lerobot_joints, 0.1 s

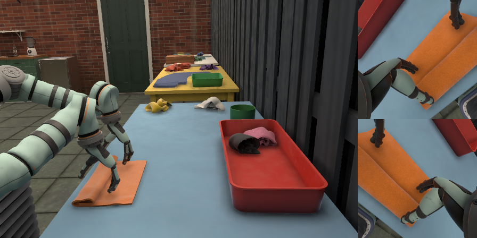R joints 70 37 -44 101 107 -132 112, 508 -87 48, -44 0 -90, 90 0 -44, 74, tips 13 -4 104, 18 82 105, 3 82 105. L joints 69 34 -42 100 107 -136 113, 508 80 49, -44 -1 -90, -90 0 44, 74, tips 13 4 105, 18 -82 106, 3 -83 105. Torso joints 166. Base. Camera 780 -773 425, -6 96 -29, 100 5 -4
{"right_j1.pos": 70.2, "right_j2.pos": 36.8, "right_j3.pos": -43.9, "right_j4.pos": 100.5, "right_j5.pos": 106.6, "right_j6.pos": -132.3, "right_j7.pos": 111.5, "right_grip.pos": 91, "right_thumb_x.pos": 12.7, "right_thumb_y.pos": -3.9, "right_thumb_z.pos": 104.4, "right_index_x.pos": 17.8, "right_index_y.pos": 82.5, "right_index_z.pos": 105.1, "right_middle_x.pos": 3.2, "right_middle_y.pos": 82.2, "right_middle_z.pos": 105.3, "left_j1.pos": 69.0, "left_j2.pos": 34.4, "left_j3.pos": -41.6, "left_j4.pos": 100.1, "left_j5.pos": 106.9, "left_j6.pos": -135.8, "left_j7.pos": 113.3, "left_grip.pos": 91, "left_thumb_x.pos": 12.7, "left_thumb_y.pos": 3.8, "left_thumb_z.pos": 104.7, "left_index_x.pos": 17.5, "left_index_y.pos": -82.4, "left_index_z.pos": 105.5, "left_middle_x.pos": 3.3, "left_middle_y.pos": -82.5, "left_middle_z.pos": 105.2, "t1.pos": 165.6, "forward.pos": 0.0, "left.pos": 0.0, "turn_left.pos": 0.0}

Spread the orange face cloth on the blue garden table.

{"right_j1.pos": 68.2, "right_j2.pos": 37.8, "right_j3.pos": -44.0, "right_j4.pos": 106.4, "right_j5.pos": 101.2, "right_j6.pos": -131.4, "right_j7.pos": 113.4, "right_grip.pos": 91, "right_thumb_x.pos": 12.8, "right_thumb_y.pos": -3.8, "right_thumb_z.pos": 104.4, "right_index_x.pos": 17.8, "right_index_y.pos": 82.7, "right_index_z.pos": 105.1, "right_middle_x.pos": 3.3, "right_middle_y.pos": 82.1, "right_middle_z.pos": 105.3, "left_j1.pos": 66.6, "left_j2.pos": 34.5, "left_j3.pos": -41.0, "left_j4.pos": 105.6, "left_j5.pos": 101.9, "left_j6.pos": -136.3, "left_j7.pos": 115.2, "left_grip.pos": 92, "left_thumb_x.pos": 12.8, "left_thumb_y.pos": 3.5, "left_thumb_z.pos": 104.8, "left_index_x.pos": 17.4, "left_index_y.pos": -82.5, "left_index_z.pos": 105.5, "left_middle_x.pos": 3.4, "left_middle_y.pos": -82.7, "left_middle_z.pos": 105.1, "t1.pos": 165.2, "forward.pos": -0.2, "left.pos": 0.0, "turn_left.pos": 0.0}
